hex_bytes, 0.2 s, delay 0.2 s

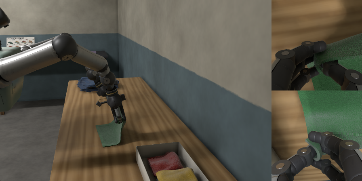R -84 537 1240, 24 97 5, -15 -1 99, 0, tips 0 -6 145, 23 -3 144, 0 12 149, -23 -6 143. L -124 536 1463, 57 82 -5, -9 0 -100, 0, tips 0 8 145, 23 5 143, 0 -9 149, -23 1 145. Base. Camera 674, 0 29 96, 100 0 0

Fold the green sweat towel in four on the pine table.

7D680B82B800800800FFF8008008008008008008008008008008008008177EB83F800800800FFF800800800800800800800800800800800800800800800
